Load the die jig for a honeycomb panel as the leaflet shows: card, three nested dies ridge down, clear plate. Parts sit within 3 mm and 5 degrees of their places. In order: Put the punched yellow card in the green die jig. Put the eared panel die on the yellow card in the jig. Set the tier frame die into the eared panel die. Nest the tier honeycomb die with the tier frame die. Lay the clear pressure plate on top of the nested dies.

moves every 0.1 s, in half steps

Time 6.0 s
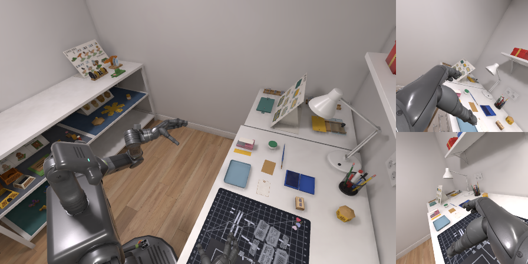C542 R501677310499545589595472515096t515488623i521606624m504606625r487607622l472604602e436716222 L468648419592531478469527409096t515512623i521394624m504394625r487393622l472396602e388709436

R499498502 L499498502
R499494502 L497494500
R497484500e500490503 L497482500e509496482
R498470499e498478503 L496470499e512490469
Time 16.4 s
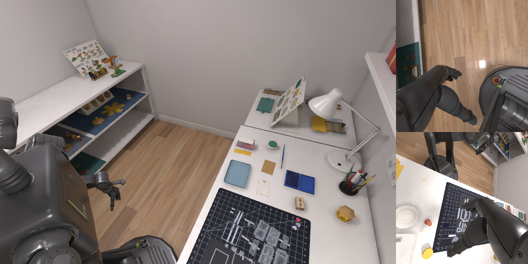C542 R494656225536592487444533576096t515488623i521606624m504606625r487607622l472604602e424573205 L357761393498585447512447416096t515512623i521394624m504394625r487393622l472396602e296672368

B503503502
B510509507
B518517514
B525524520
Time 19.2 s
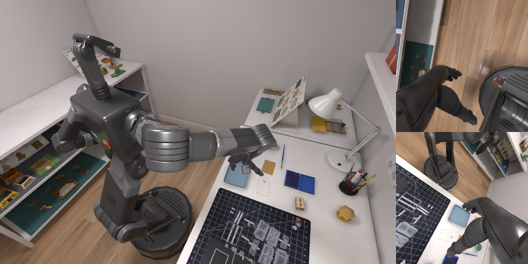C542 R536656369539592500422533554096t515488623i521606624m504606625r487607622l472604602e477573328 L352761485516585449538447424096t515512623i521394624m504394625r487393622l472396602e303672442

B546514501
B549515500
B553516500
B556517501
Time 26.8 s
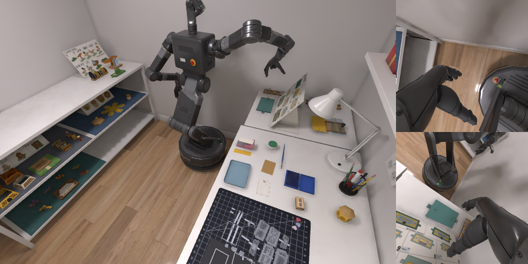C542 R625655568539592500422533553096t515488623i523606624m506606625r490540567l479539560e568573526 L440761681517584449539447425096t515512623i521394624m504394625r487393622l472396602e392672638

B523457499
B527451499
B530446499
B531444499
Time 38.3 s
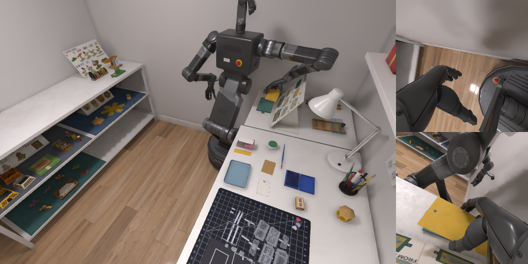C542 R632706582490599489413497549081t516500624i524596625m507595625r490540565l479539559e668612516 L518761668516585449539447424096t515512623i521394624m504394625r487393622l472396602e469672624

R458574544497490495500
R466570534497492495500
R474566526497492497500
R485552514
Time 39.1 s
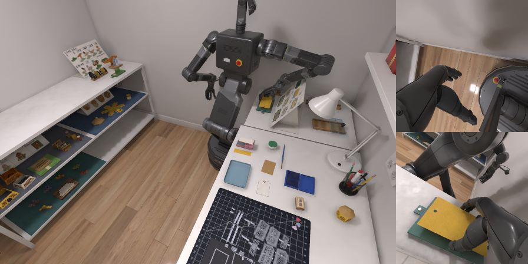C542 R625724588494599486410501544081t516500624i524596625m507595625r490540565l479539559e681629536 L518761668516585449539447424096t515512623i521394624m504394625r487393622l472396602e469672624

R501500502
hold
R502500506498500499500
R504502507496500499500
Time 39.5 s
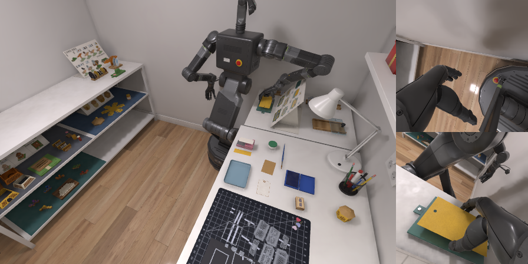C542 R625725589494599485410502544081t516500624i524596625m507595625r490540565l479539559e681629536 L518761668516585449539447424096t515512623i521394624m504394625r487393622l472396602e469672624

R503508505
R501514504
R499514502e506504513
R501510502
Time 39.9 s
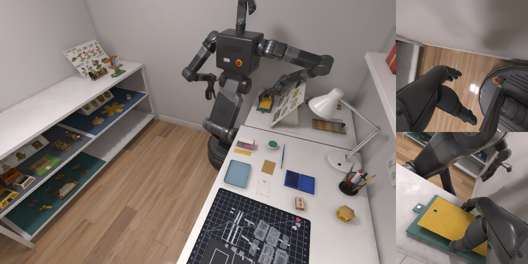C542 R625727589494599484410502544081t516500624i524596625m507595625r490540565l479539559e682631539 L518761668516585449539447424096t515512623i521394624m504394625r487393622l472396602e469672624

R501506502
R501502502
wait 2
Rt500501500i500499500
Rt500499500i500499500
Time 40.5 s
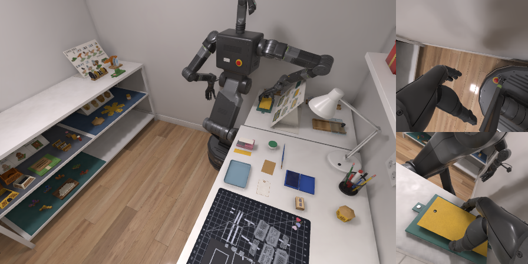C542 R625728589494599484410501543081t516499624i524596625m507594625r490540565l479539559e682631539 L518761668516585449539447424096t515512623i521394624m504394625r487393622l472396602e469672624

Ri500501500m500501500
Rt500498500i500502500m500502500
Rt500498500i500503500m500503500
Rt500497500i500504500m500504500
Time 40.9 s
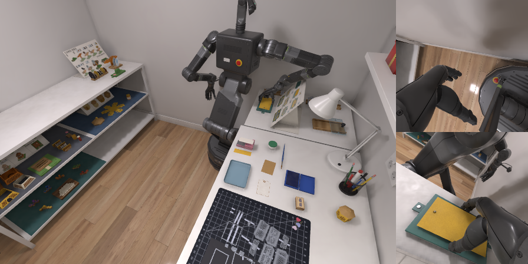C542 R625728589494599484410502543084t516497624i524598625m507594625r490540565l479539559e682631539 L518761668516585449539447424096t515512623i521394624m504394625r487393622l472396602e469672624

Rt500496500m500508500r500500501
Rm499508500l500500501
Rt499498500m499507501
Rr500500501
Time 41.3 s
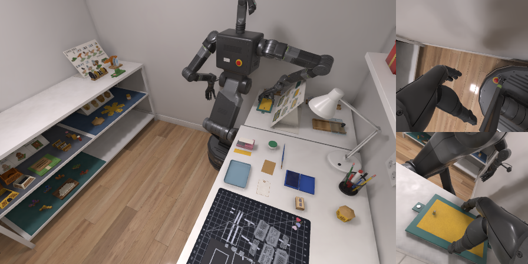C542 R625728589494599484410502544093t516493624i524601625m507601625r490540565l478539559e682631539 L518761668516585449539447424096t515512623i521394624m504394625r487393622l472396602e469672624

R501496502i500499500m499503501
R501488502
R501476502m499500500
R501468502m500497500
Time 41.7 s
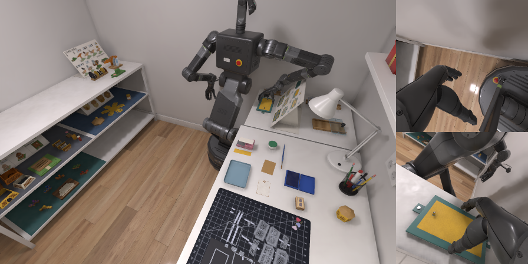C542 R625725589494599484410502544094t515493624i524600625m506604626r490540566l478539560e682630538 L518761668516585449539447424096t515512623i521394624m504394625r487393622l472396602e469672624

R501474502
R501486502
hold
hold
hold
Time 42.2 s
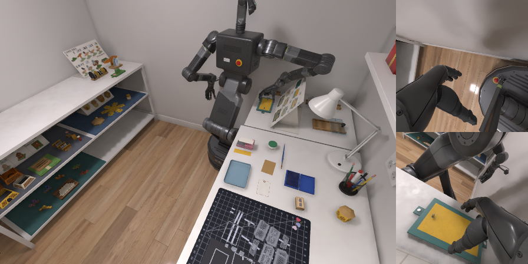C542 R626722589494599484410502544093t515493624i524600625m506601626r490540566l478539560e681628536 L518761668516585449539447424096t515512623i521394624m504394625r487393622l472396602e469672624

hold
hold
hold
R500500500
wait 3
R505478503t500506500i500493500m500495499
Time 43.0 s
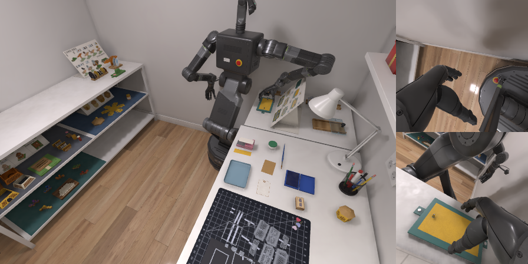C542 R626722589494599484410502544092t515493624i524600625m506601626r490540566l478539560e681628536 L518761668516585449539447424096t515512623i521394624m504394625r487393622l472396602e469672624

R514454505t500512500i500487500m500489499
R531430506499498498500t500512500i500487500m500488500
R545416506t500511500i500494500m501489500
R558410507t500505500i500496500m501495500
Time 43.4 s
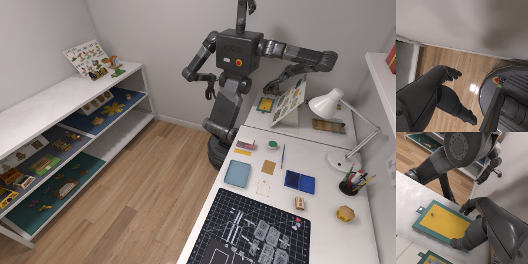C542 R633707590496599484410503543065t515507624i524586625m506587625r490540566l478539560e678621529 L518761668516585449539447424096t515512623i521394624m504394625r487393622l472396602e469672624

R564410508498498501500t500502500i500498500m500499500
R566408507t500501500i500497500r500500499l501500499
R566408507499498498500t500501500i500499500m500498500r500500501l501500500
R564406506i500499500m500499500r500500499
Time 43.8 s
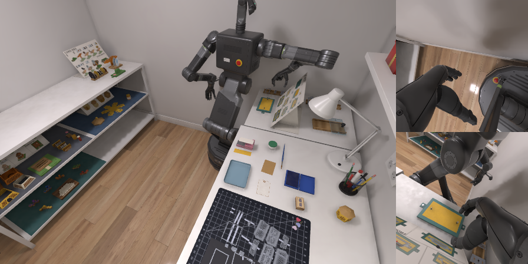C542 R646687591497599484409503542061t515509624i524584625m506586625r490540566l479539559e672614521 L518761668516585449539447424096t515512623i521394624m504394625r487393622l472396602e469672624

R561404504499500498500m500498500l500500499
R560404500502502499500i500501500r499500500l500500501
R562404498r500500501l500500501e485500483
R566410492502502499500r500500501l500500501e491506488
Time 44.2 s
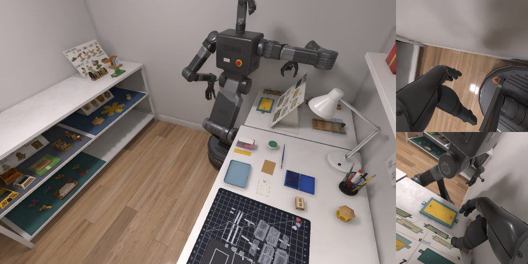C542 R659667590497599486410503543061t515509624i524585625m506585625r490540566l479539560e668612516 L518761668516585449539447424096t515512623i521394624m504394625r487393622l472396602e469672624

R573414486503502497500
R584428479506502498500
R592442473506500498500
R599460467506500498500
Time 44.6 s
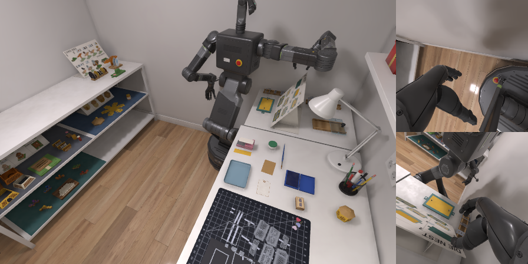C542 R677653584498600491410502543061t515509624i524585625m506585625r490540566l478539560e667613515 L518761668516585449539447424096t515512623i521394624m504394625r487393622l472396602e469672624

R602476464508500498500
R605500465508500500500
R603520468508500500500
R597544476506500498500
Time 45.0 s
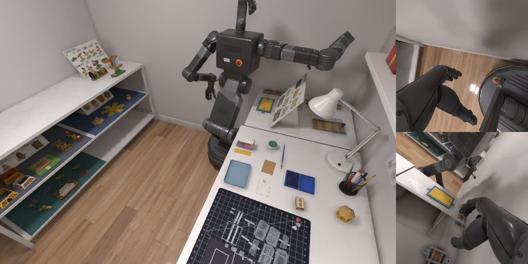C542 R698655577497600499410498544061t515509624i524585625m506585625r490540566l478539560e669613518 L518761668516585449539447424096t515512623i521394624m504394625r487393622l472396602e469672624

R589564484503500497500
R574582499503500497500
R558594509
R542604518501498498500
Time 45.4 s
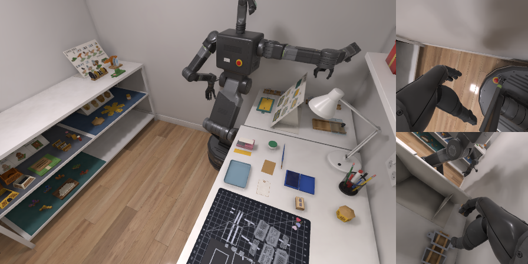C542 R713672576498600501410498544061t515509624i524585625m506585625r490540566l478539560e676615525 L518761668516585449539447424096t515512623i521394624m504394625r487393622l472396602e469672624

R532608525
R522608529
R517606531
R510606530e527526553
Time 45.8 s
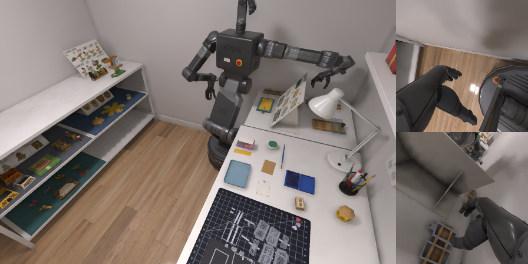C542 R717696582498600501410498543061t515509624i524585625m506585625r490540566l478539560e682620536 L518761668516585449539447424096t515512623i521394624m504394625r487393622l472396602e469672624

R506606529e523534554
R505602528499498498500e520540557
R502596522
R502574516
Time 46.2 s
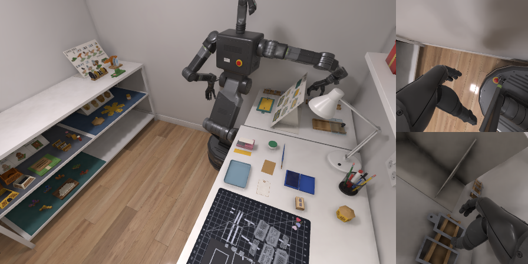C542 R718717587498600501409498542061t515509624i524585625m506585625r490540566l478539560e686629548 L518761668516585449539447424096t515512623i521394624m504394625r487393622l472396602e468672624

R498554509
R499526504
R499508504
hold
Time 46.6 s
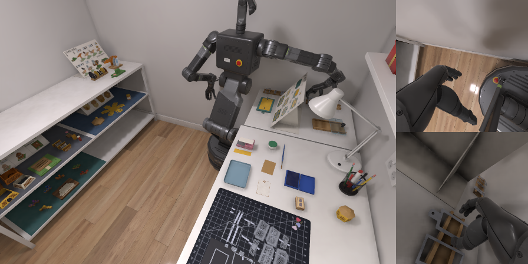C542 R718722587499600501409498542061t515509624i524585625m506585625r490540566l478539560e687633552 L518761668516585449539447424096t515512623i521394624m504394625r487393622l472396602e468672624

hold
R499514502498500501500
R497530503
R497534503498502501500
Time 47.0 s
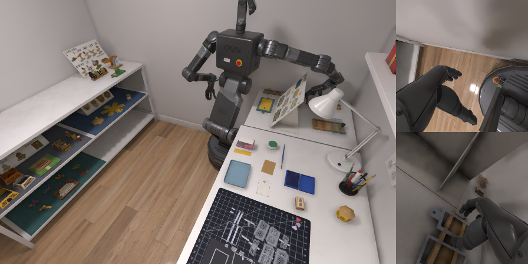C542 R717727588498600500410498543061t515509624i524585625m506585625r490540566l478539560e687635554 L518761668516585449539447424096t515512623i521394624m504394625r487393622l472396602e468672624

R499526502
R499514502
hold
hold
R501498502
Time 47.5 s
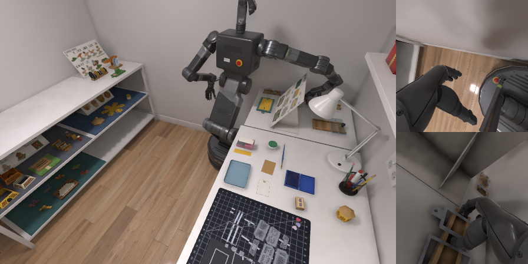C542 R717729587498600500410498543061t515509624i524585625m506585625r490540566l478539560e686637556 L518761668516585449539447424096t515512623i521394624m504394625r487393622l472396602e468672624

hold
Rt500502500i500497500m500497500
Rt500505500i500495500m500495500
Ri500495500m500495500
Rt499500500i500499500m500500501
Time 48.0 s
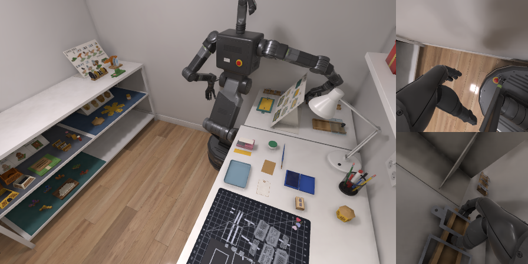C542 R717729587498600500410498543054t515512625i524581625m506581625r490540566l478539560e686637556 L518761668516585449539447424096t515512623i521394624m504394625r487393622l472396602e468672624

Rt500504500i500498500m500499500r500500499l500500499
Rr500500497l501500497
Rm500498499
R501492502t500504500i499497500m500497500r500500497
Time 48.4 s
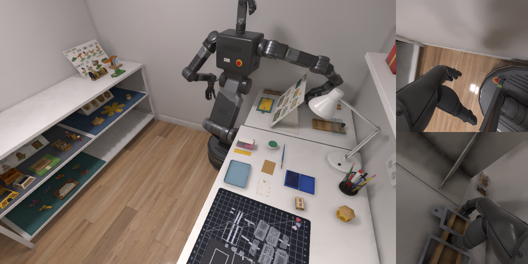C542 R717729587498600500410498543054t515512625i524581625m506581625r490540564l479539557e686637556 L518761668516585449539447424096t515512623i521394624m504394625r487393622l472396602e468672624

R501486502r500501497l500501498
R499478502
R499472502i500498500
R501472504
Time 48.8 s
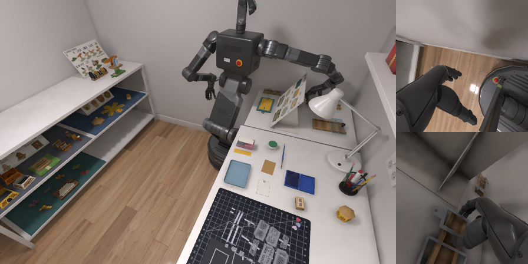C542 R717725587498600500410499543053t515512625i523580625m506580626r490541561l479540556e686635553 L518761668516585449539447424096t515512623i521394624m504394625r487393622l472396602e468672624

R501476502
R501484502
hold
hold
hold
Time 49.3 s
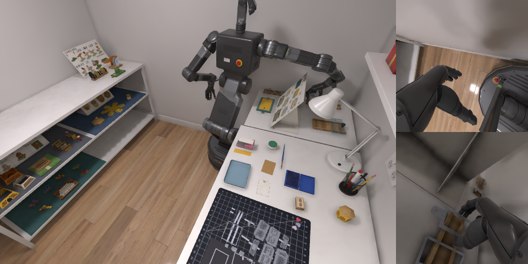C542 R718722587498600500410498543053t515512625i524580625m506580626r490541561l479540556e686633552 L518761668516585449539447424096t515512623i521394624m504394625r487393622l472396602e468672624

R499484502
R501464502
R501442498
R501428496
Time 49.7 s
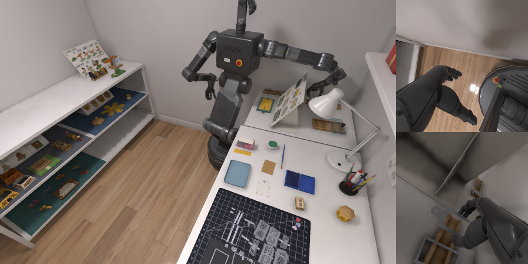C542 R718716587498600500410499543053t515512625i524580625m506580626r490541561l479540556e686629548 L518761668516585449539447424096t515512623i521394624m504394625r487393622l472396602e468672624

R502414493
R502406491
R499402490
R495404489
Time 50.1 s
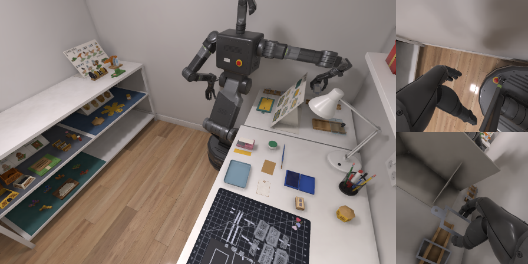C542 R718697585499600500410499543053t515512625i524580625m506580626r490541561l479540556e684621540 L518761668516585449539447424096t515512623i521394624m504394625r487393622l472396602e468672624

R491402490
R485404490
R477408490
R470410489
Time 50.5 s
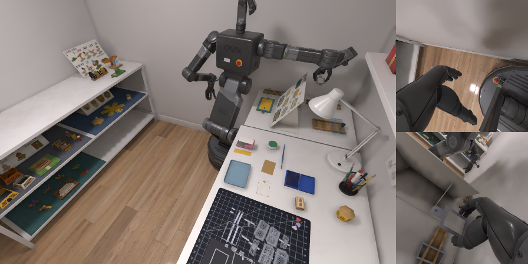C542 R715677582499600500410499543053t515512625i524580625m506580626r490541561l479540556e679617531 L518761668516585449539447424096t515512623i521394624m504394625r487393622l472396602e468672624

R458414491
R446420492
R434432493
R426442495
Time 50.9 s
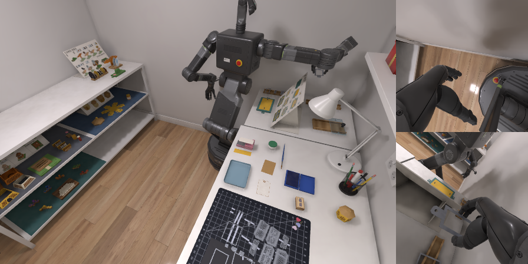C542 R704660579499600500410499543053t515512625i524580625m506580626r490541561l479540556e673614522 L518761668516585449539447424096t515512623i521394624m504394625r487393622l472396602e468672624

R417454498
R411468499501500502500e456500454
R407482502e455504456
R405496503e454504459
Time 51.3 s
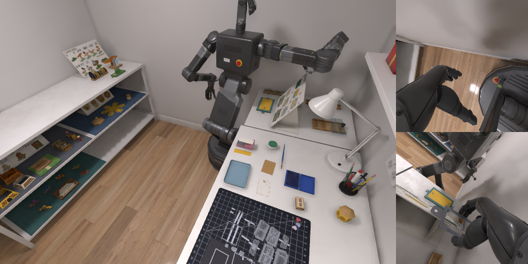C542 R685653578499600500410499543053t515512625i524580625m506580626r490541561l479540556e664613513 L518761668516585449539447424096t515512623i521394624m504394625r487393622l472396602e469672624

R406512505e455502464
R408526506
R417542508
R425554508
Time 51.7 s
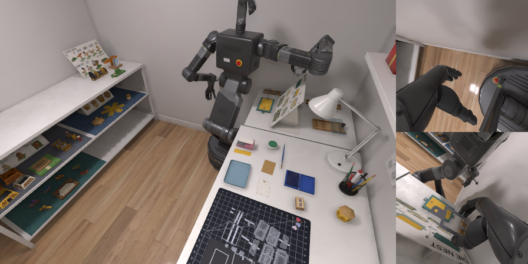C542 R666658579499600500410499543053t515512625i524580625m506580626r490541561l479540556e655613506 L518761668516585449539447424096t515512623i521394624m504394625r487393622l472396602e469672624

R434566510
R442574509e479496485
R451580509e490500492
R455582510
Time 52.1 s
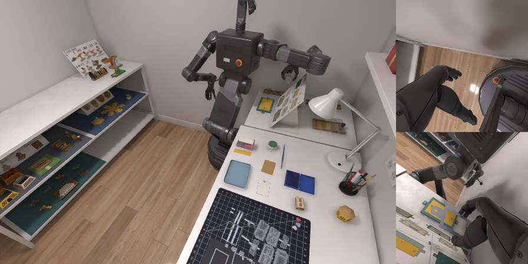C542 R653674580499600500410499543053t515512625i524580625m506580626r490541561l479540556e652612504 L518761668516585449539447424096t515512623i521394624m504394625r487393622l472396602e469672624

R458584511
R459584511
R458584513
R456582514
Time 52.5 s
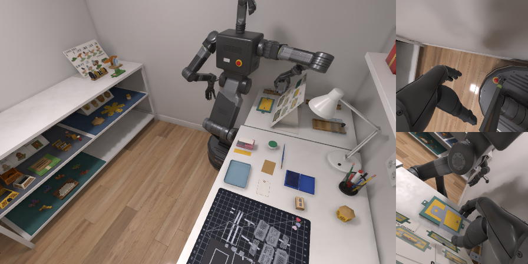C542 R644693582498600500410498543053t515512625i524580625m506580626r490541561l479540556e658612508 L518761668516585449539447424096t515512623i521394624m504394625r487393622l472396602e469672624

R453576517
R447574518
R442570522
R442568522
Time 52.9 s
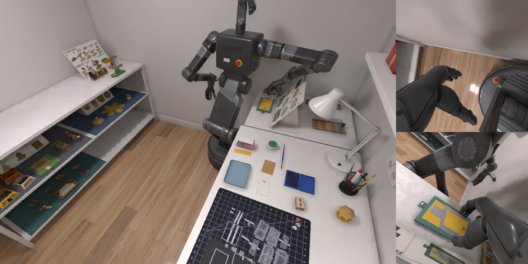C542 R633709586498600500410498543053t515512625i524580625m506580626r490541561l479540556e670616519 L518761668516585449539447424096t515512623i521394624m504394625r487393622l472396602e469672624

R451564517501500502500
R462560514
R480550510
R491536505
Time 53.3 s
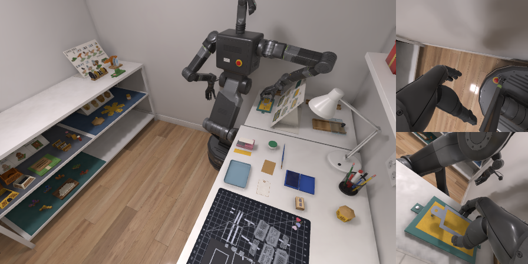C542 R625722589497600500410498543053t515512625i524580625m506580626r490541561l479540556e679624532 L518761668516585449539447424096t515512623i521394624m504394625r487393622l472396602e469672624

R498518501
hold
hold
Rt499505499m500499499l500500499
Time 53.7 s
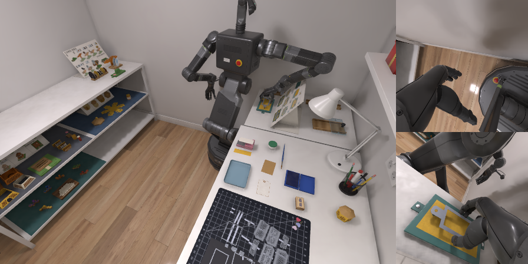C542 R625725588497600500410498543053t515512625i524580625m506580626r490541561l479540556e680625533 L518761668516585449539447424096t515512623i521394624m504394625r487393622l472396602e469672624

R501500504
R501502504499502498500
R501506504
R501508502
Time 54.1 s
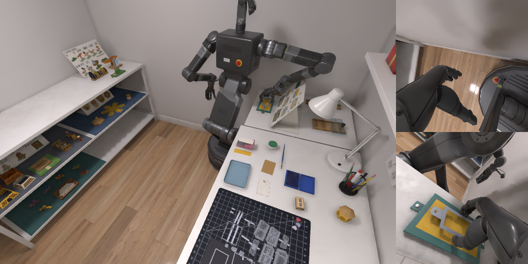C542 R625726589498600500410498544053t514513624i524580625m506581625r490541561l478540555e680626534 L518761668516585449539447424096t515512623i521394624m504394625r487393622l472396602e469672624

R501512502
R501510502
R501508502
R501504502t501504500m500497500
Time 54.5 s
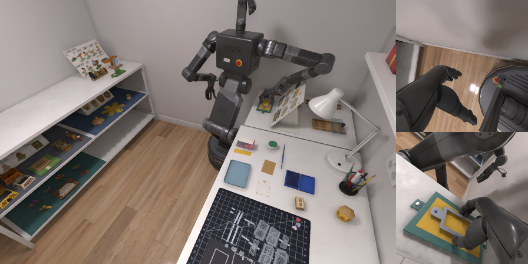C542 R625728589498600500410498544053t514513624i524580625m506581625r490541561l478540555e681627536 L518761668516585449539447424096t515512623i521394624m504394625r487393622l472396602e469672624

hold
hold
R500500500500502500500
R502500499500504500500
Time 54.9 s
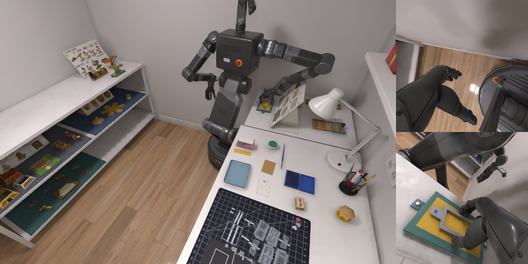C542 R625728589498600500410499544053t514512624i524580625m506580625r490541561l478540555e681627536 L518761668516585449539447424096t515512623i521394624m504394625r487393622l472396602e469672624

hold
R500498500499502502500
R501500502497500503500
R501500504495500503500
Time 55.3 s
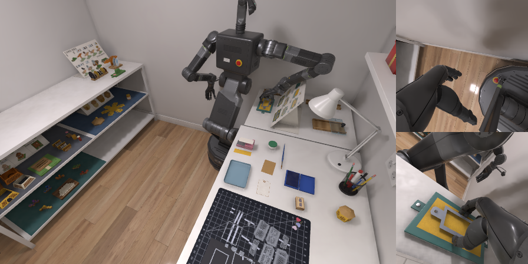C542 R625728588497600499411498546053t514512624i524580625m506580625r490541561l478540555e681627535 L518761668516585449539447424096t515512623i521394624m504394625r487393622l472396602e469672624

R501500504495500503500
R501500504495500503500
hold
hold
